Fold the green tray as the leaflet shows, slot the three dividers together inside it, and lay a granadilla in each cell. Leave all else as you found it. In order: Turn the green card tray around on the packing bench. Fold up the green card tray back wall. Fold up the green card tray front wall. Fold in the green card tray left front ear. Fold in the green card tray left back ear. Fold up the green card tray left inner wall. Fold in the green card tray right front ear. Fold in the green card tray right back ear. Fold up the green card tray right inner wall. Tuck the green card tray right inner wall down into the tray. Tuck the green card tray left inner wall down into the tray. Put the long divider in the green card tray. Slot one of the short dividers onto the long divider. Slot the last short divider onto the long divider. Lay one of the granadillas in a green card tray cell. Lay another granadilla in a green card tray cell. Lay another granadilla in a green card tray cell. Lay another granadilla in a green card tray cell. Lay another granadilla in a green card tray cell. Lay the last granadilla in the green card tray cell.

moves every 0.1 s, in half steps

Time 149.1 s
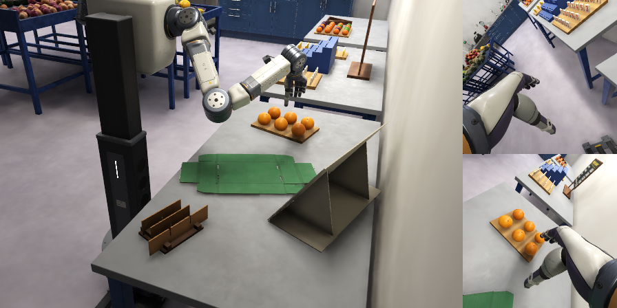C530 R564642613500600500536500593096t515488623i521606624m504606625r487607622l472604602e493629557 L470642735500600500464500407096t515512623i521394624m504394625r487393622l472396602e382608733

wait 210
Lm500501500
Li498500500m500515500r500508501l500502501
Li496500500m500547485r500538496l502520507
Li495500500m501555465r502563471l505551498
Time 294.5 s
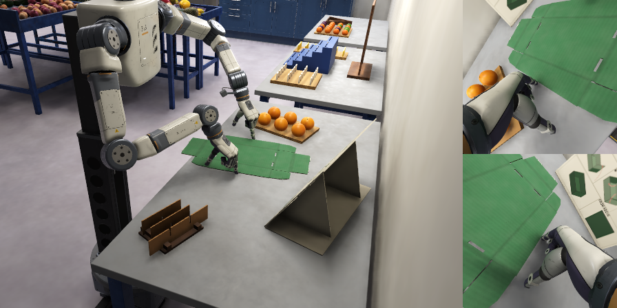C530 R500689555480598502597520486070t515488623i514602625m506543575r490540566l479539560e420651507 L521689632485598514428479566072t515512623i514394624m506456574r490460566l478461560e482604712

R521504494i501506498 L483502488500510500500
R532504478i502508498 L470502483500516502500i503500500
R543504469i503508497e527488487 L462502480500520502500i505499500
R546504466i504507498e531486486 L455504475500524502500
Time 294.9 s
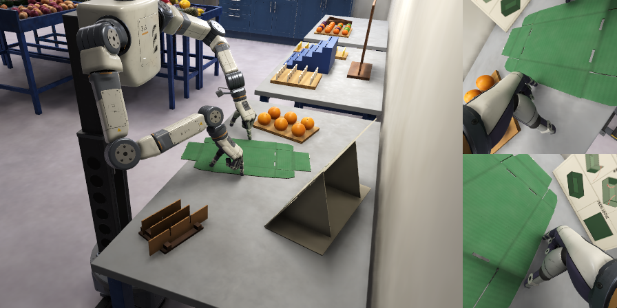C530 R505689552480598502597520486072t515488623i513606623m506543575r490540566l479539560e424650506 L517689630487598515433480572070t515512623i512397624m506456574r490460566l478461560e482604712

R549504470 L455504473500524502500i506496500
R548502476 L456504469500524502500
R550502480i505499501 L456504467500524502500i506495499
R546502483i505497502 L457504463500524504500
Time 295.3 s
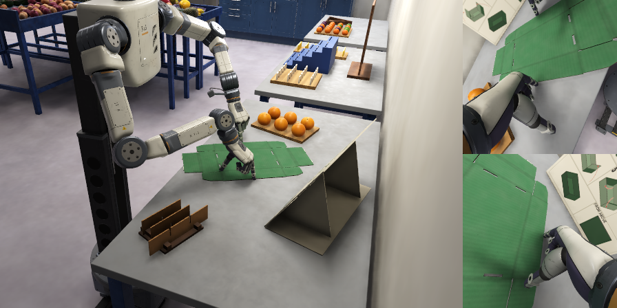C530 R514689546480598502597520485074t515488623i513611621m506543575r490540566l479539560e430648505 L509689625490598517444480580070t515512623i514398625m506456574r490460566l478461560e482605711

R547502485i505496502 L455504459500526504500e519510476
R547502489i505495503 L459504454500526504500i505493498e523510471
R545502491i505495503 L460504452500524502500i505492497e524514467
R544502495i505495503 L462506448500524502500
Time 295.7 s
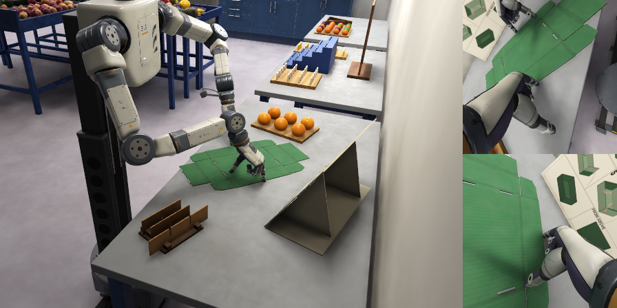C530 R523689543480598502597520486073t515488623i515609622m506543575r490540566l479539560e436646507 L502689618492598518457480588069t515512623i517399625m506456574r490460566l478461560e486607707

R540504497i504494503 L464506446502524502500
R538504502i504495502 L465504444502524502500i503492498
R537504504502498502500 L469504441502522502500i502493498
R535504506i503495502 L473506437502524502500i501494499
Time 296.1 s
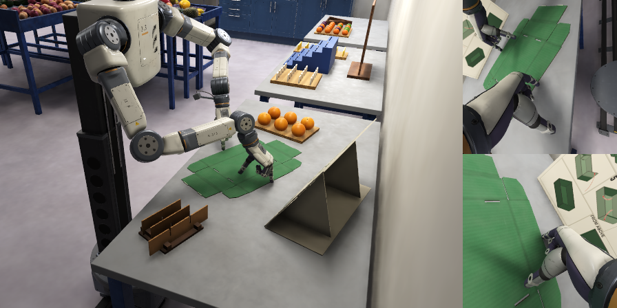C530 R531689542480598502597520485071t515488623i516605624m506543575r490540566l479539560e442644509 L495689607495598519470480593068t515512623i518401625m506456574r490460566l478461560e490611700

R531506509 L476506434502524502500i501494499
R529506511i503498501 L476506432502524502500i500494499
R526506513 L478506430502522502500
R524504513 L482506428502522502500i499491498e532512424
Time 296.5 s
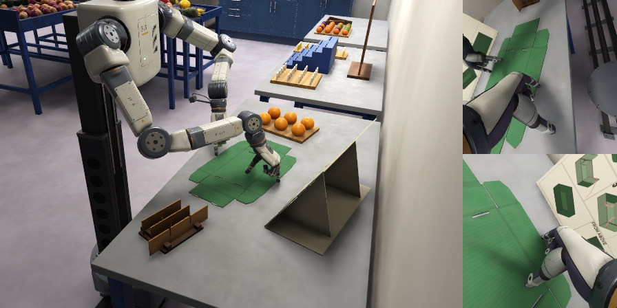C530 R537689544480598503597520486071t515488623i517604624m506543575r490540566l479539560e447643512 L491689595497598520485480597066t515512623i517406626m506456574r490460566l478461560e496615688

R522504514i502499501 L488506427502522500500
R520506514 L491506424502522500500
R516506516i501498501 L494506426502520500500i498491497
R512504515 L497506438502516500500
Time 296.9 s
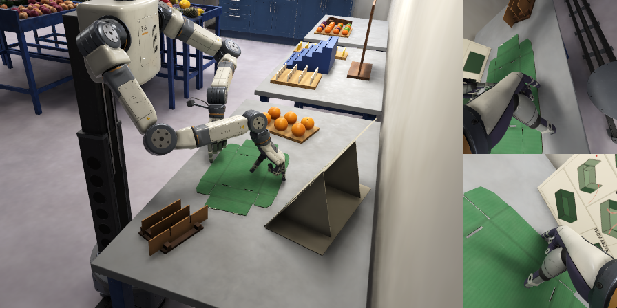C530 R541689546480598503597520486073t515488623i517608623m506543575r490540566l479539560e451641515 L488689581500598520499480598067t515512623i517405626m506456574r490460566l478461560e501616674

R507504511i500495502 L499506452502512500500
L501506474502508500500i498493498
Ri499494502 Li498495499
Li498496499
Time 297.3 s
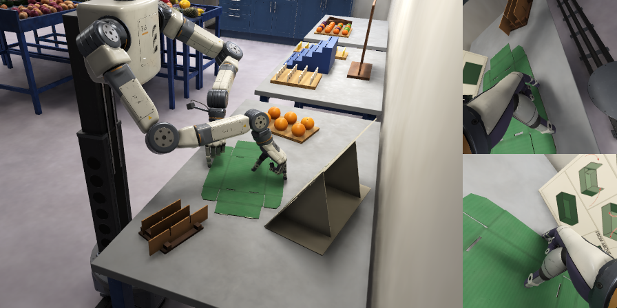C530 R542689548480598503597520486072t515488623i516607623m506543575r490540566l479539560e452641516 L488689575501598520506480598067t515512623i516403625m506456574r490460566l478461560e502617667

Ri500494502 Li498497500
Li497498500
Ri500493502 Li497499500
L504506500
hold
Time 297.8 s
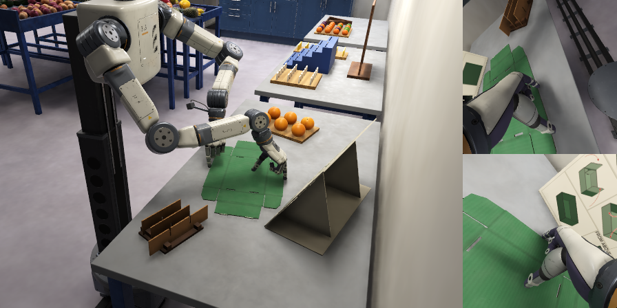C530 R542689548480598503597520486072t515488623i515607623m506543575r490540566l479539560e452641516 L488689574501598519506481598067t515512623i516405626m506456574r490460566l478461560e502617667

hold
Ri500493503 Li498497499
hold
Ri500492503
R500504500t500514501i500491503
R506500497t500516500i500498501 Li498496499
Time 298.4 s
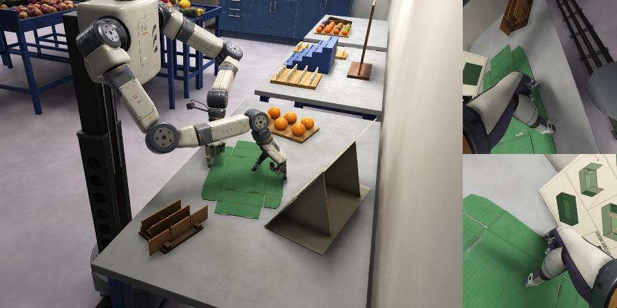C530 R543689548481598503597520486068t515492624i515606624m506543575r490540566l479539560e452641516 L488689574501598519506481598067t515512623i516405626m506456574r490460566l478461560e502617667

R512492497t500514497i500499500
R515478494t500510492
R506464495500500500500t501511485i500501500 L502504502
R479452496500500496500t501513493i500493502m500500499r500500499l500500499 L494500503
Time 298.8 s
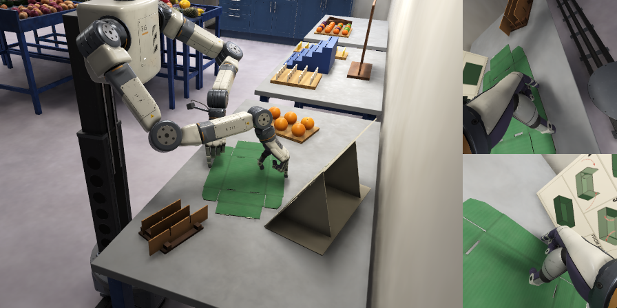C530 R545685547480598503597520487047t515511616i515602625m506543575r490540566l479539560e454639516 L488689574501598520506480598068t515512623i515403626m506456574r490460566l478461560e502617667

R447454498499500494500t500497502i500498500r499500500l500499500 L487492506
R423466499499498490500t500499498i500489500r499500500 L482478504
R409480500499498488500t500500493r500500501e424526454 L498462500500500498500i501495499
R403490501499498488500t500503492i500494497r501500500e416522453 L529448491493502495500i501494499
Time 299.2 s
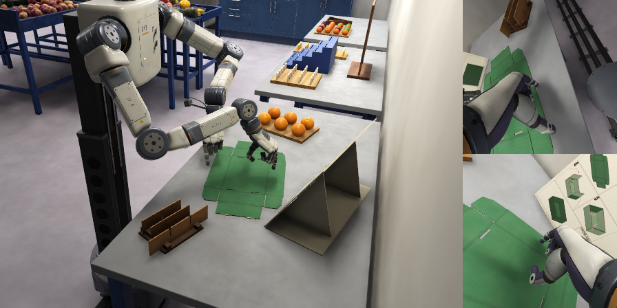C530 R532678547486599502598514487038t516514611i515591626m507543574r490540566l478539560e443643509 L486685575501598520506480598069t515512623i514399625m506456574r490460566l478461560e503616668

R403494501499500488500i500491487 L566448482489506491500i501495499
R405500501499500490500t500502500i501486487 L590462476484510488500
R405504501499498490500t501512497i502483499m500500498r500501498l501501498 L604484474482512486500e514470500
R405510499499498490500t500500499i500501497m500500501r499500500l501500500 L608504474480512484500
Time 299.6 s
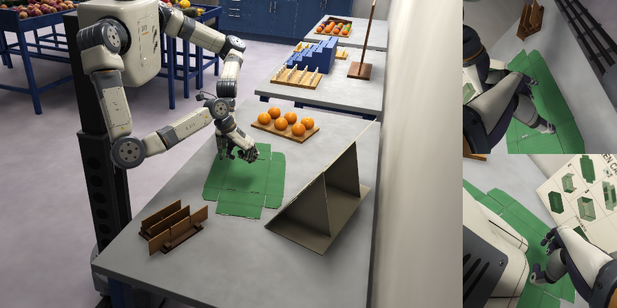C530 R513677547494600501599506487026t516519607i516576615m507543573r490540566l479539559e426647501 L501677571510599511510488599071t515512623i515395624m506456574r490460566l478461560e506610669

R403514499499498488500t500502499i500499496m499500500l500501500 L606518474482510484500
R405518499499500488500t500507499i501491491m500500498r500500498l500500498 L594526475484508486500
R413524500499500490500t500497501i500502496m500500501r500500501l500500501 L574528479487508489500
R434538500499498492500t500494501i500505496r500500501l500500501 L545532489491506493500
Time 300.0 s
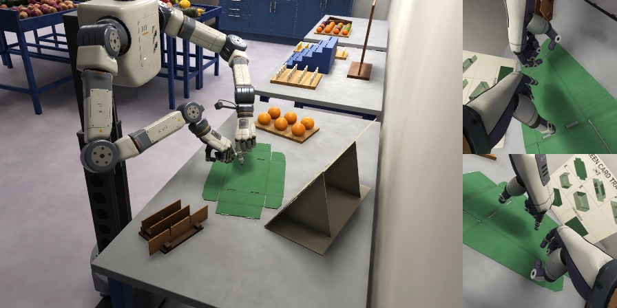C530 R495680546503600500599497488018t516524606i517571610m506543573r490540565l479539558e406647496 L521682565519598499516498599072t515512623i515395624m506456574r490460566l478461560e506609667

R456546501499498494500i499508498m500500502 L521528494
R478546501t500496500e471496497 L508518499498500498500
R494534501
hold
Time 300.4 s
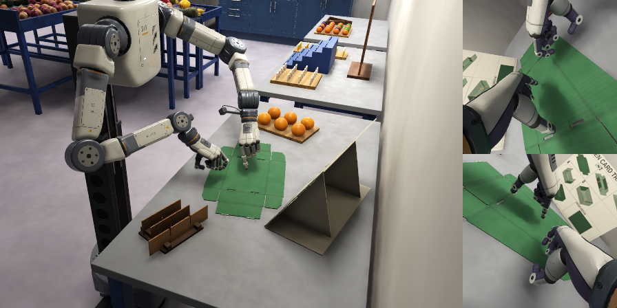C530 R490689546505600500599495489030t516516607i516578608m506543574r490540566l478539560e399646495 L523685565521598497517500599072t515512623i515395624m506456574r490460566l478461560e506611666

R502506500
hold
hold
hold
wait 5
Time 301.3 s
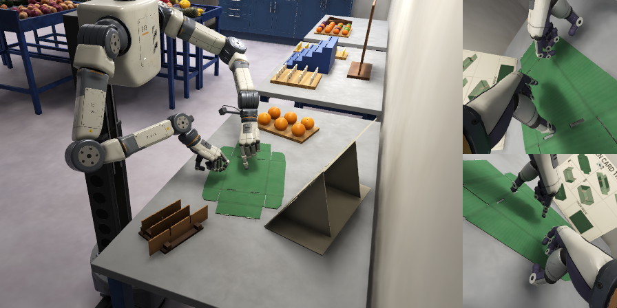C530 R490689546505600500599495489031t516515607i516579608m506543574r490540566l478539560e399646495 L523685565521598497517500599072t515512623i515395624m506456574r490460566l478461560e506611666

R502516500 L502518498
R504532498 L504534498
R504538498 L504540498
R504528498 L502532498
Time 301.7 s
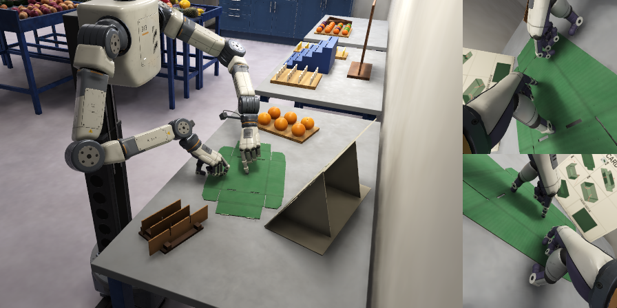C530 R490695546505600500599495489031t516515607i516579608m506543574r490540566l478539560e398647496 L524691564521598497516500599072t515512623i515394624m506456574r490460566l478461560e505614664

R508516499 L500526498
R514506498 L498522502
R520506496 L500524504i501499500
R523506493 Lt502498501i502499500
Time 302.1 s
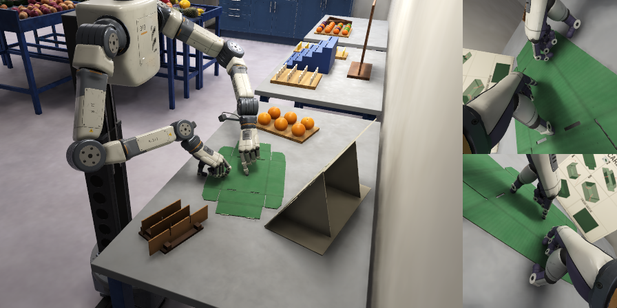C530 R492695546505600500599495489031t516515607i516579608m506543574r490540566l478539560e400647497 L524692564522598496516500599073t513514622i513395624m506456574r490460566l478461560e504615663

Lt503498501i503499500
R512506497 Lt503497501
Rt500501500 Lt504497501i504498500
Lt504496501
Rt500502500
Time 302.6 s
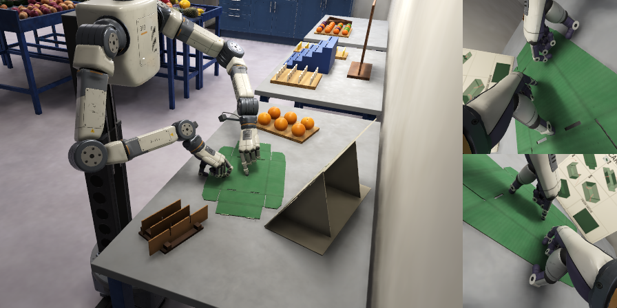C530 R493695546505600500599495489032t516514607i516579608m506543574r490540566l478539560e401647497 L524692564522598496516500599073t514513622i514394624m506456574r490460566l478461560e504615663

Lt504496501
Rt500503499 Lt504496501
Lt505496501i504499500
R509504495499500490500 Lt505495501
R509500495497500476500 L500524502i504500500
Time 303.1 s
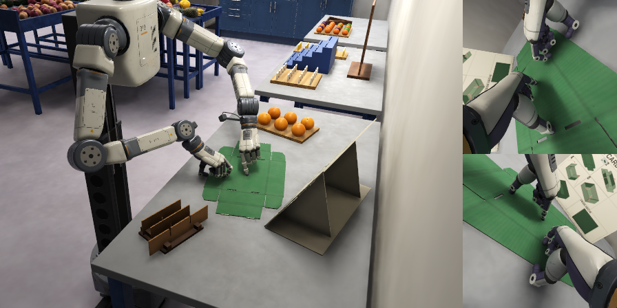C530 R493695546508600499599492489031t516515607i516579608m506543574r490540566l478539560e400647497 L524692564522598497516500599072t514513622i515394623m506456574r490460566l478461560e504615663

R507498495496500466500t500503499
R507496495494500462500e451500510 Lt505496501
R507494495494500464500
R508492497496500466500
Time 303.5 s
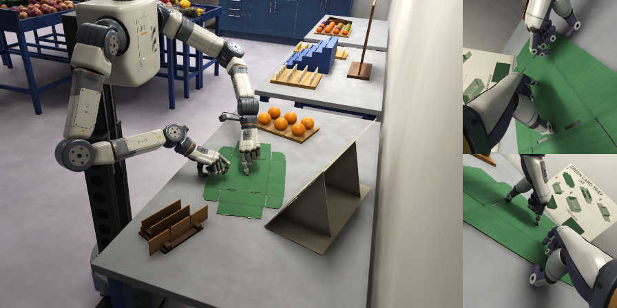C530 R493693545531595496595469490031t516515607i516579608m506543574r490540566l478539560e391647498 L524692564522598497516500599073t515513622i515395624m506456574r490460566l478461560e504615663

R508490497497500474500t500503499
R508486499
R510482499
R514478498
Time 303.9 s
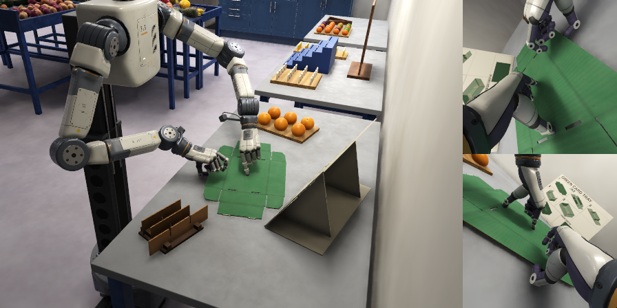C530 R493690545538592495592462490031t515515608i516579608m506543574r490540566l478539560e386647500 L524692564522598497516500599073t515514622i515395624m506456574r490460566l478461560e504615663

R516474496 Li504498500
R520468496500500502500
R528462495500500504500 L496524504
R534464494501500506500
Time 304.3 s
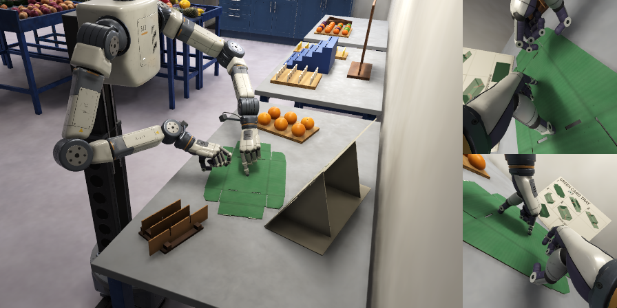C530 R497684545537593496592463490028t516518606i516579608m506543574r490540566l478539560e389647498 L525691564522598497516500599073t515513622i515393623m506456574r490460566l478461560e504615663

R538468494501500506500t500498500
R543472491501500508500t500498501
R551480490501500512500e563498489
R557490487502500514500e572498492
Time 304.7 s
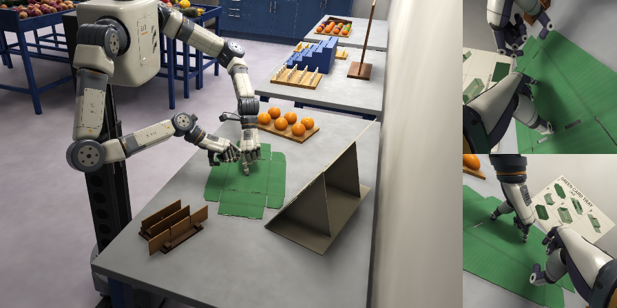C530 R505679544531595496594469490030t516516607i516579608m506543574r490540566l478539560e399647497 L525691564522598497516500599073t515513622i515393623m506456574r490460566l478461560e504615663

R559502489502500516500e570500496
R557512491504500516500 Li503501501
R553520490504500514500
R549528490501500512500
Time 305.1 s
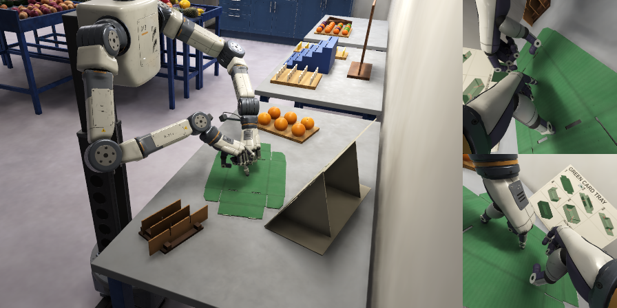C530 R515682542522598498597478489030t516516607i516579608m506543574r490540566l478539560e412647497 L525691564522598497516500599073t515513622i515393623m506456574r490460566l478461560e504615663

R539532491501500508500
R530532495 Li503502501
R518524496
hold
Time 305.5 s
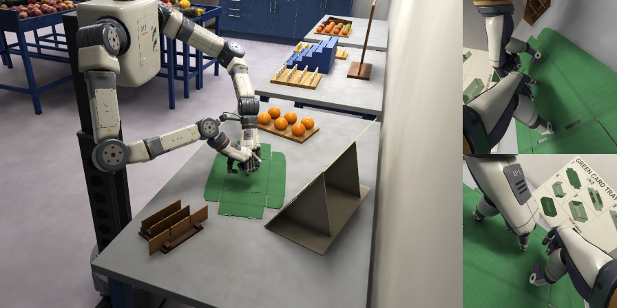C530 R519687541519598498598481489030t516516607i516579608m506543574r490540566l478539560e416648499 L525691564522598497516500599073t515513622i515393623m506456574r490460566l478461560e504615663

hold
Li503503501
R504502498
hold
Lt505495501
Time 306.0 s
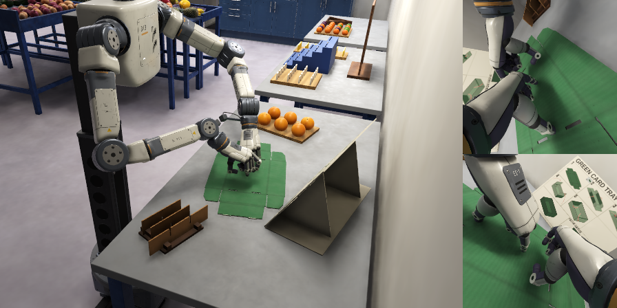C530 R520687541519598498597480489030t516516607i516579608m506543574r490540566l478539560e417648499 L525691564522598497516500599073t515513622i515393623m506456574r490460566l478461560e504615663

R506504497 Li503504502
Lt504495501
R506504497
R504502498
Li503505502
hold
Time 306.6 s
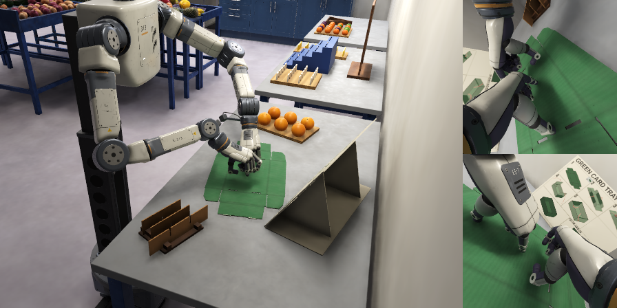C530 R520687541520598498597480489030t516516607i516579608m506543574r490540566l478539560e417648499 L525691564522598497516500599073t515513622i515394623m506456574r490460566l478461560e504615663

hold
R504490498
R502478498 Li502505502
R504462498
R498454500500500502500
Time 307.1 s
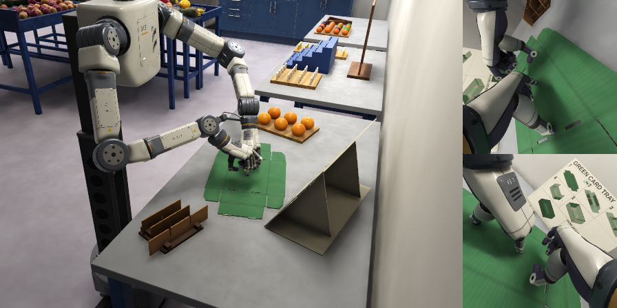C530 R520683541520598498597480489030t516516607i516579608m506543574r490540566l478539560e417647498 L524692564522598497516500599073t515514622i515394624m506456574r490460566l478461560e504615663

R476444505501500506500
R445444510501500510500e487486477
R415462514501500512500e467488476 Li503505502
R397488516502500516500
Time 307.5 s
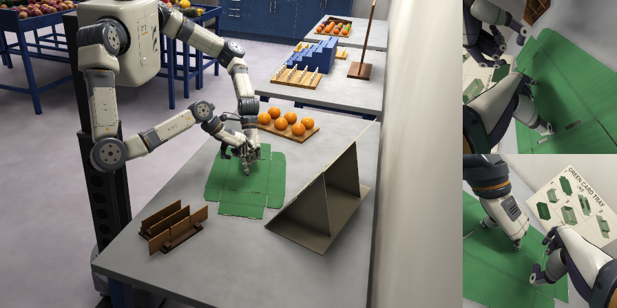C530 R510672542515599498598485489030t516516607i516579608m506543574r490540566l478539560e415645494 L524692564522598497516500599073t515514622i515394624m506456574r490460566l478461560e504615663

R393518518502500516500
R405536515502500516500
R439562509
R474578503
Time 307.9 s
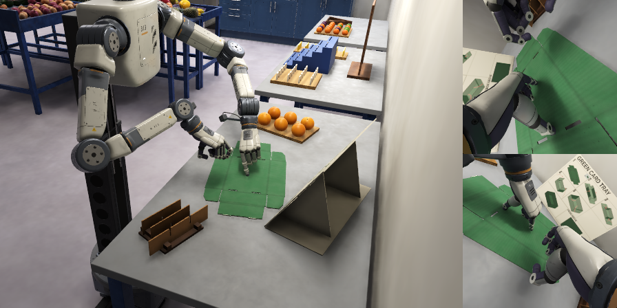C530 R491678545506600499599494489030t516516607i516579608m506543574r490540566l478539560e403645493 L524691564522598497516500599073t515514622i515394624m506456574r490460566l478461560e504615663

R498576500
R504556500
R504530500
R502514500
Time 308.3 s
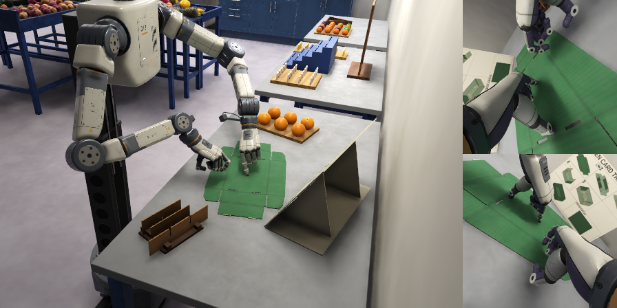C530 R491689546506600499599494489030t516516607i516579608m506543574r490540566l478539560e400646495 L524692564522598497516500599073t515514622i515394624m506456574r490460566l478461560e504615663

Re506496495
hold
hold
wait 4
R504504498500498502500
